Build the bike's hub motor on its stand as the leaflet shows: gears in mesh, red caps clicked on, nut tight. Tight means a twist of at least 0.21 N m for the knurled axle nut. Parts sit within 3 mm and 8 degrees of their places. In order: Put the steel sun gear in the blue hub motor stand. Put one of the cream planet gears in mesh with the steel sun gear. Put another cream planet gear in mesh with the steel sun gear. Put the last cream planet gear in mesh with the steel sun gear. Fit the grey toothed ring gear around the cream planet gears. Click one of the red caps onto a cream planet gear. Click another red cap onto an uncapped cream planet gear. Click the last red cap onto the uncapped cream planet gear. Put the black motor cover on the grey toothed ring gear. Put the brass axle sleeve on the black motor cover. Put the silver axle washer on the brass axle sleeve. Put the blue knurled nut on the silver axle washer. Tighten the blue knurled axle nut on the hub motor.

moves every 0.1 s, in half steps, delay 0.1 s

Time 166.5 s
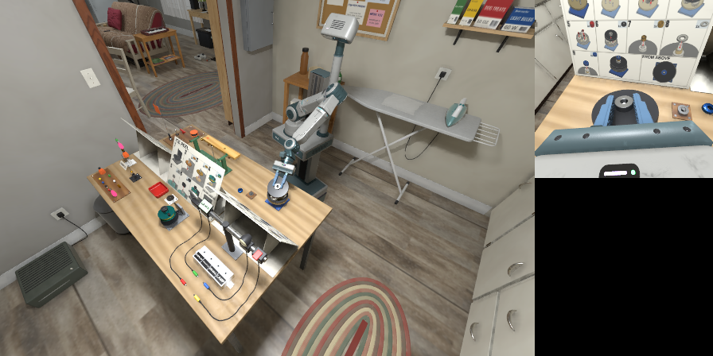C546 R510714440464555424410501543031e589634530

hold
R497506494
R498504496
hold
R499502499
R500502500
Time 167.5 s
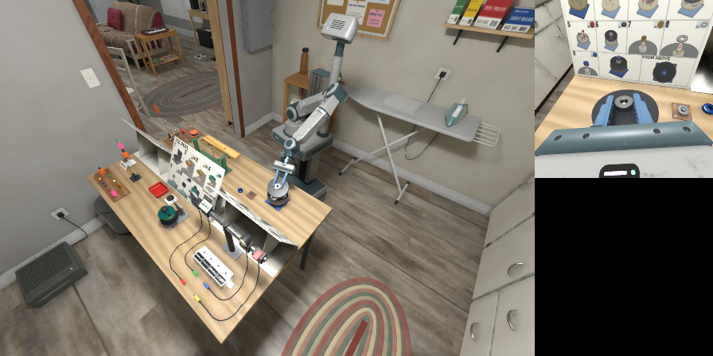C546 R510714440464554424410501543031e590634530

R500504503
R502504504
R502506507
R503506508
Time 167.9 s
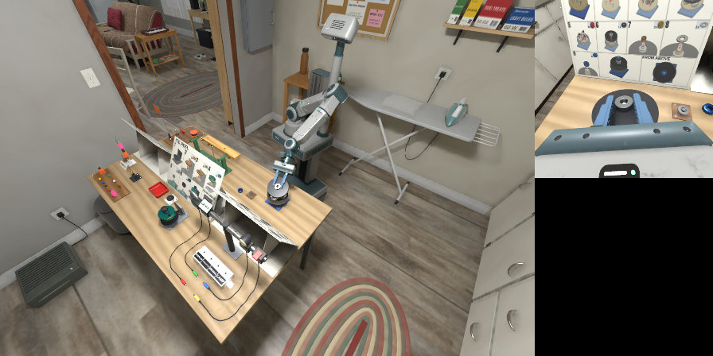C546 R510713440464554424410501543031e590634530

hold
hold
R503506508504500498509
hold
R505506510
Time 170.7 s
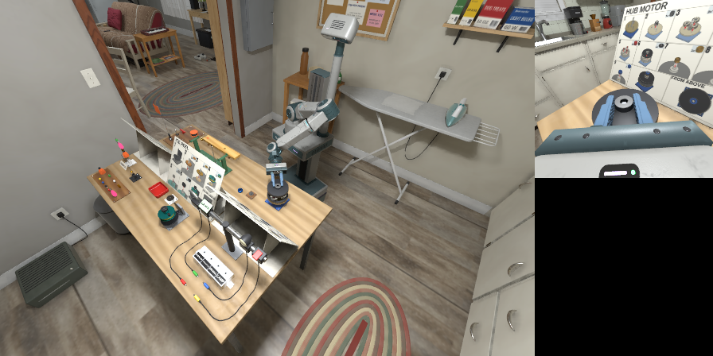C546 R512713441508527404400501492031e578648514

R500498503497498500500
hold
hold
hold
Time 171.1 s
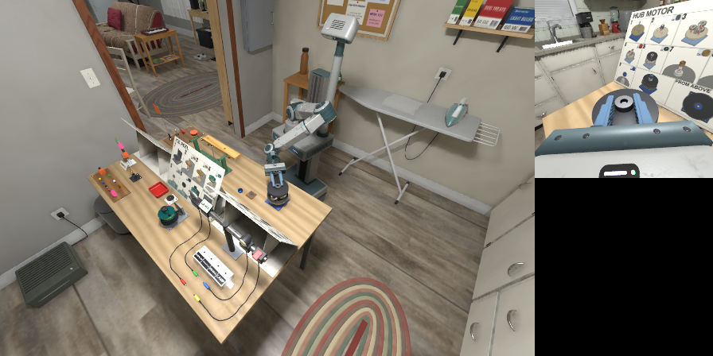C546 R512713441512524404401501487031e575649512

hold
R499502501
R499508501
R499512501
R499510501
R500510503
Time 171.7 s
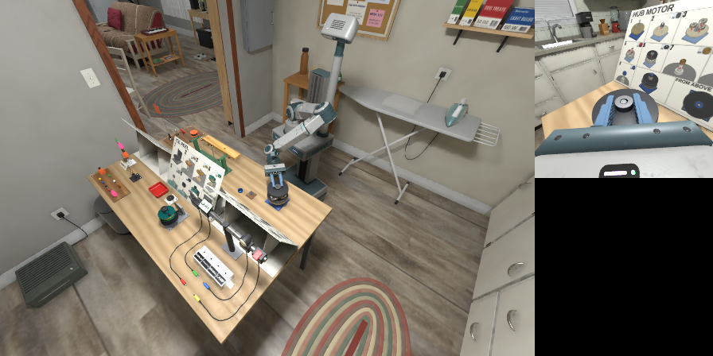C546 R512715441512524404401501487031e575650512

R500512503
R499512501
R500512503
R500510503
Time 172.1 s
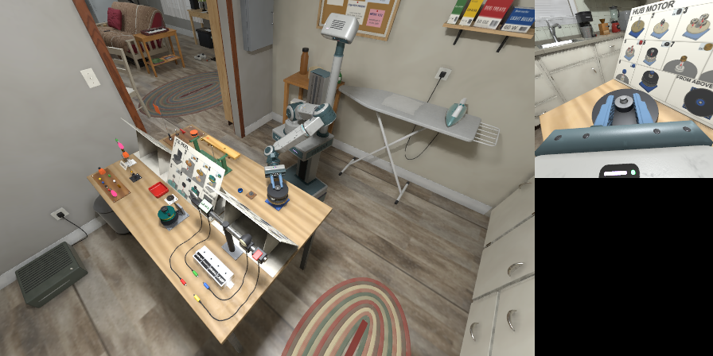C546 R512717441512523404401501487031e575652511

R500512503
R499512501
R497510503
R500510503
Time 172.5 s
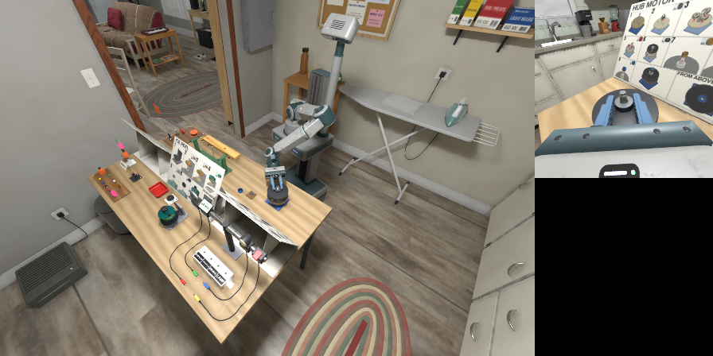C546 R512720441512524404401501488031e574654510

R500512503
R500512503
R500510503
R500508503
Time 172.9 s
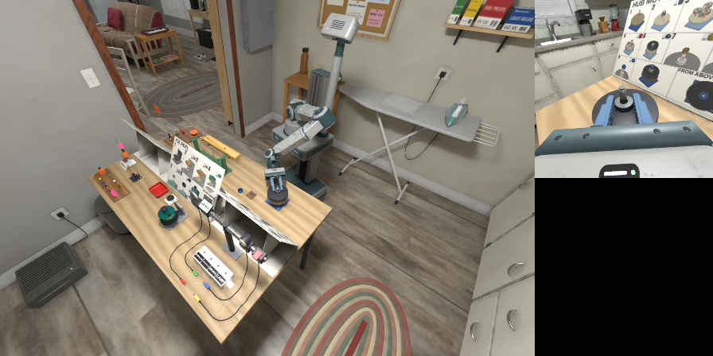C546 R512722441512523404401501488031e574655509

hold
hold
R500500500500500500500
hold
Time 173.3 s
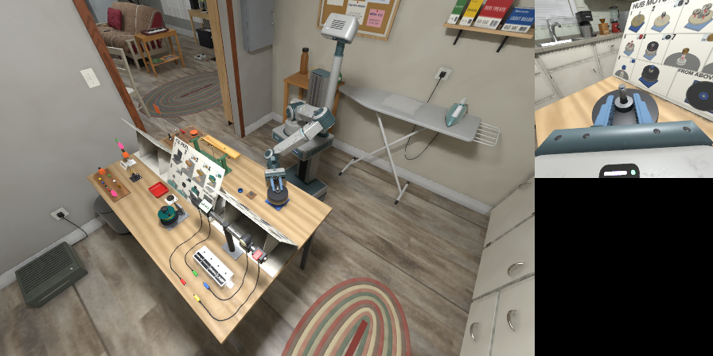C546 R512723441512522403401500487031e574656509

hold
hold
R500500500500500500514
R500500500500500500510
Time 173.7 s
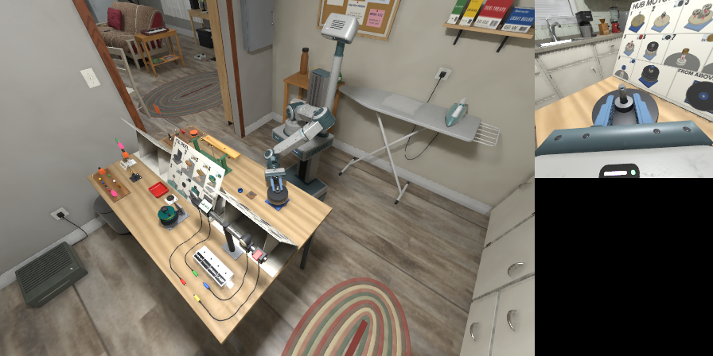C546 R512723441512522403401500487031e574656509

hold
hold
hold
R498490511503500500500
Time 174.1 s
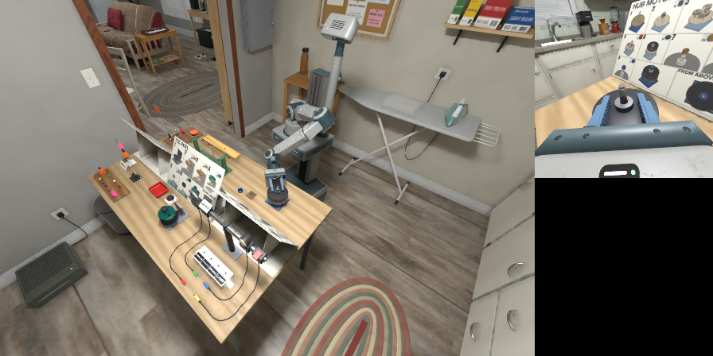C546 R512723441512522403401500488045e574656509

R495476526504500498500
R493460540
R491450549501502499500
R484450550506512497500
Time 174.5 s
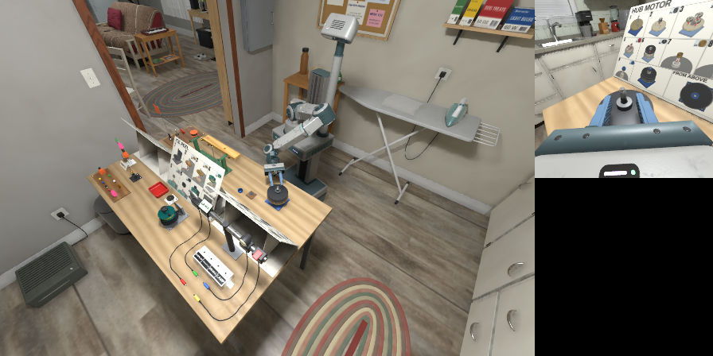C546 R511717447512524404401501488041e574651511

R475454551511524494500
R471460549514532494500
R468462552514536494500e536444558
R468464555515536492500e536446561
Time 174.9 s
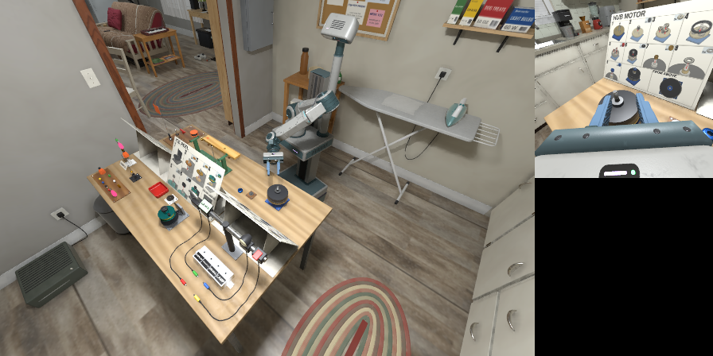C546 R506707458495531405400505507041e578639520

R468462555514536491500e531444567
R467462554514534491500e527444571
R468462555514536494500e526448578
R468462555514536494500e525450580
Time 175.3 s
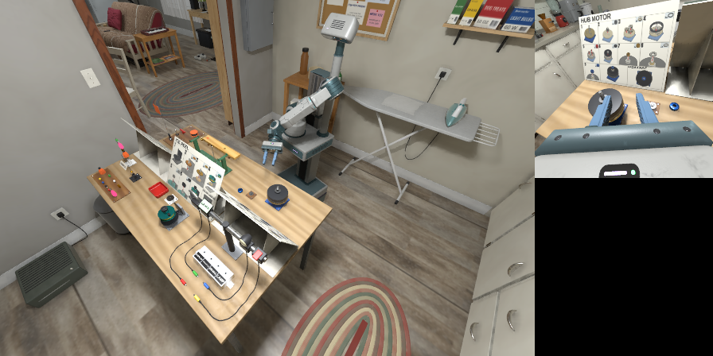C546 R499699470474541413406510533041e585627534

R470462556515536492500e518452581
R468462555515536492500
R470462556514536494500
R470460556514534494500
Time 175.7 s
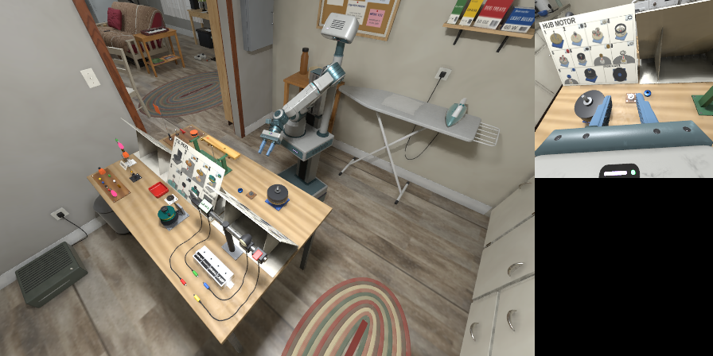C546 R492691483455552427419510558041e588616552

R471458555515534492500
R474464549511530494500
R478472539508524497500
R483480530508520497500
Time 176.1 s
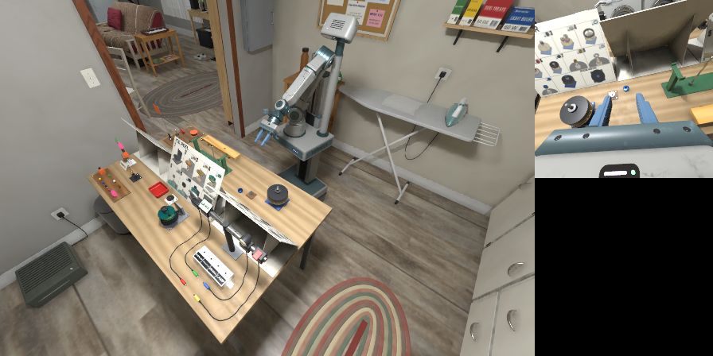C546 R486683494443560444435508575041e577603575

R482482532508520497500
R473482544510526495500
R468478552514532494500
R461480560515534492500
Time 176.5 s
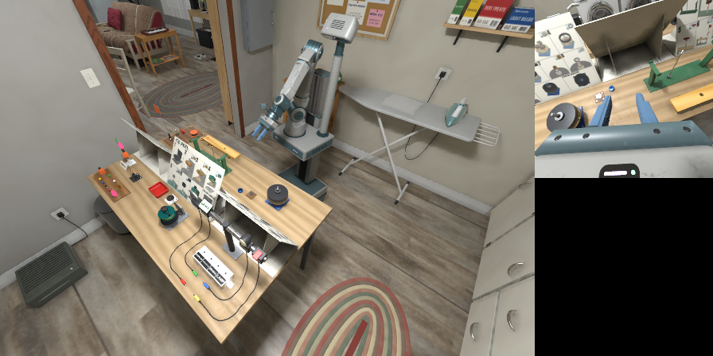C546 R481680502436565459449504586041e564598588

R455484564514534491495
R445490569508532491500
R430498577504528490500
R420510578501526490500
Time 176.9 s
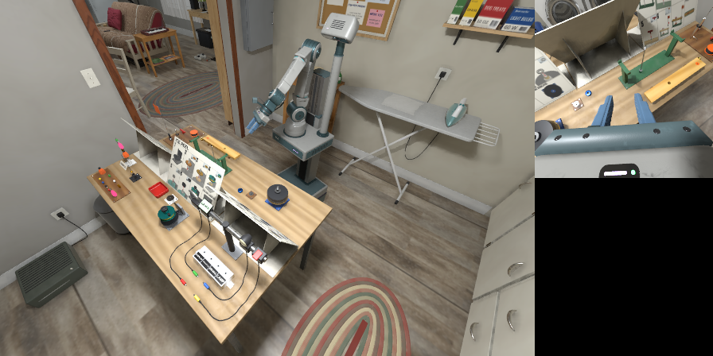C546 R471677517434573481471500596036e561598590

R415522574500524492500
R415532569500524492500
R415536566498524490500
R413538564498524490500
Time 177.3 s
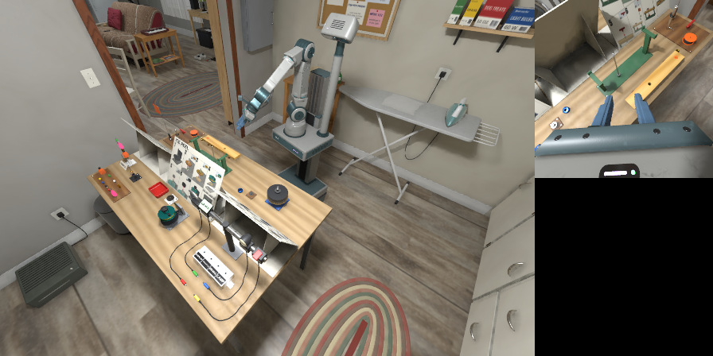C546 R453682533437577492489501599036e551597589

R413540564500524492500
R415540563500524492500
R415540563498524490500
R416538564498524490500
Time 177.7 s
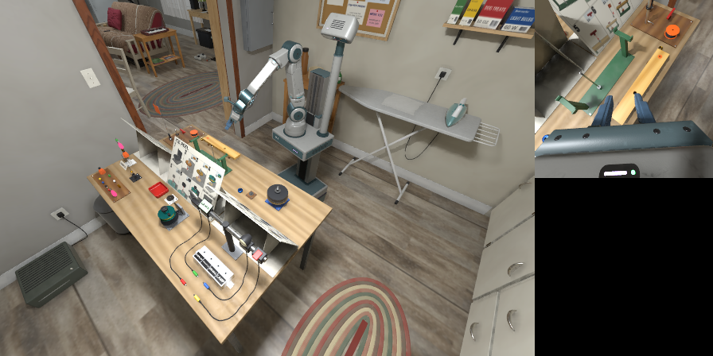C546 R434691546443582502507502600036e534598587

R416540564500524492500e413524509
R418540563500524492500
R415540563498524490500
R416538561498524490500
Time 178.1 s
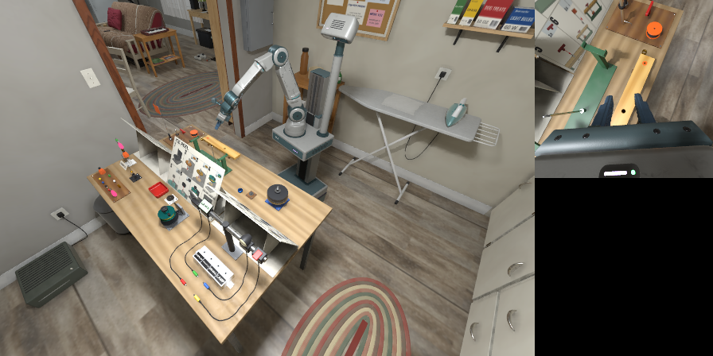C546 R416700560450586511525502597036e515604588

R418538563500524492500
R418540563500524492500
R416542562500522492500
R420550560498522493500
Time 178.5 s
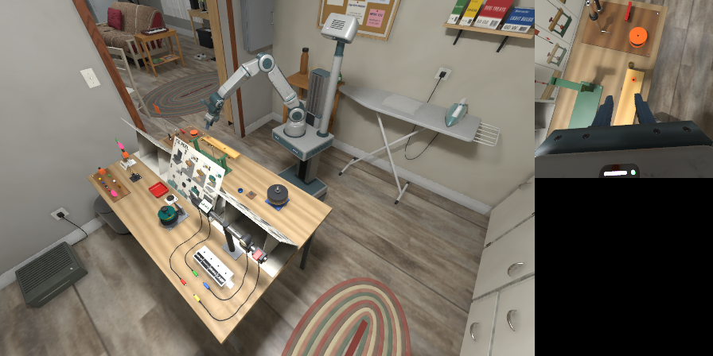C546 R399708574460590519542500591036e497613591

R426558554498518493500
R433570547500510497500
R441578541500504500500
R457568529
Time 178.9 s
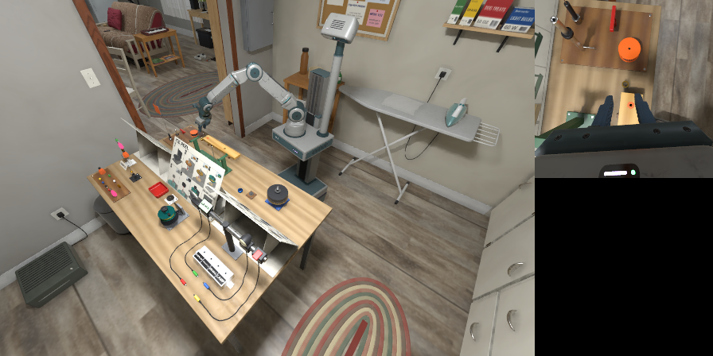C546 R383722585466591522552498586036e480627594

R470550518
R485526508
hold
hold
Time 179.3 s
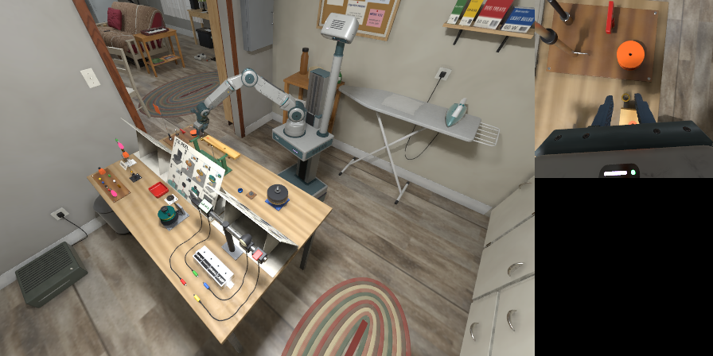C546 R377731589466591522552498586036e473636595

hold
R499520501
R499540504497500500500
R499552504
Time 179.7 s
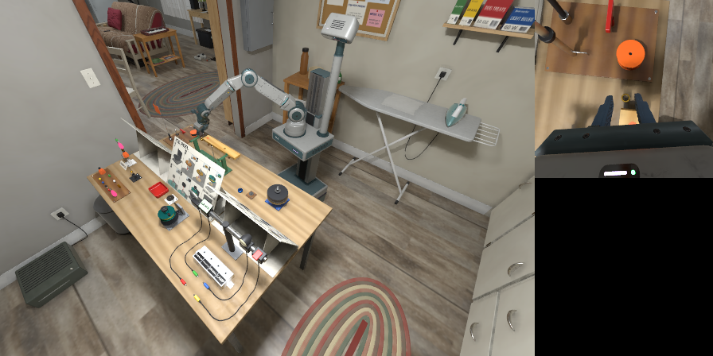C546 R378734589465591522551499586036e472636595

R497548506
R494540503
R494530503500502500500
R497516503
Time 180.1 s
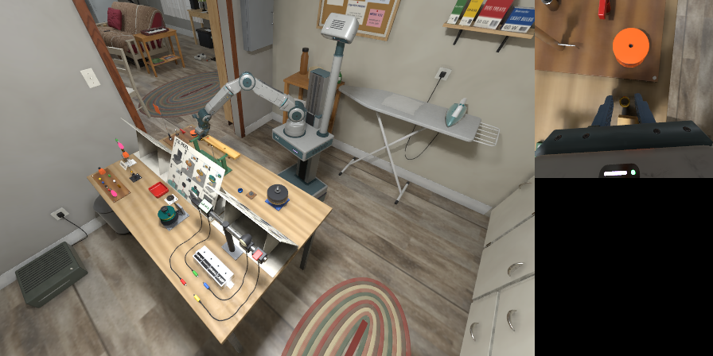C546 R377742590465591521551499586036e469641595

hold
hold
R500500500500500500464
hold
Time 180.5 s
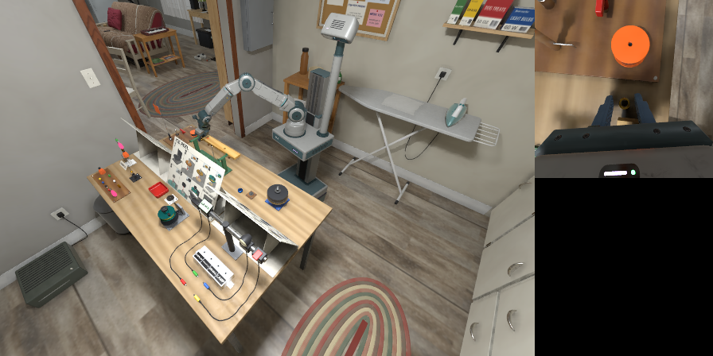C546 R376745590466591522552500585033e468643595

R500500500
hold
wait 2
R500476500
R503452497
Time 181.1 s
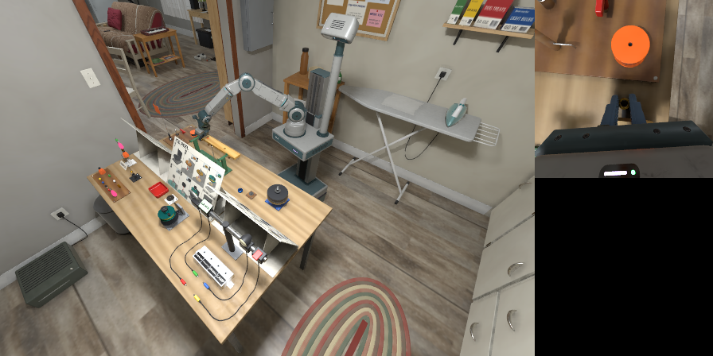C546 R376744590466591522552499585017e468643595

R514432488499496501500
R529430472500490500500
R552442447500482500500
R571464426500476500500
